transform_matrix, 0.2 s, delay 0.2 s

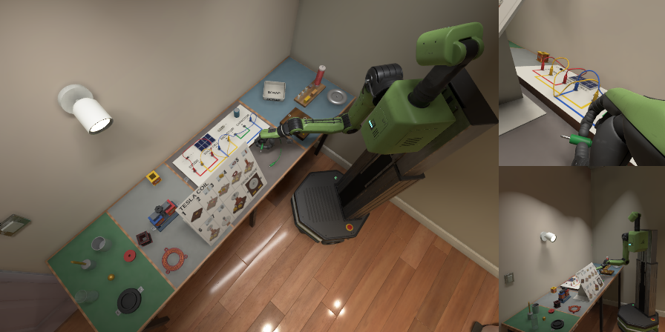R 508 -184 52, 32 23 -92, 89 -40 21, 1, tips 17 35 106, 21 56 107, 7 45 62, -10 42 56. Base. Camera 655 489 1238, -6 -43 -90, -99 10 1
matrix: 0.319 0.891 0.322 0.508 0.886 -0.401 0.233 -0.184 0.337 0.211 -0.918 0.052; gripper: 0.001; thumb: 0.017 0.035 0.106; index: 0.021 0.056 0.107; middle: 0.007 0.045 0.062; ring: -0.010 0.042 0.056
base: 0.000 0.000 0.000

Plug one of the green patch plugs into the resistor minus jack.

matrix: 0.147 0.918 0.369 0.531 0.983 -0.176 0.046 -0.207 0.107 0.356 -0.928 0.071; gripper: 0.000; thumb: 0.019 0.043 0.102; index: 0.021 0.047 0.102
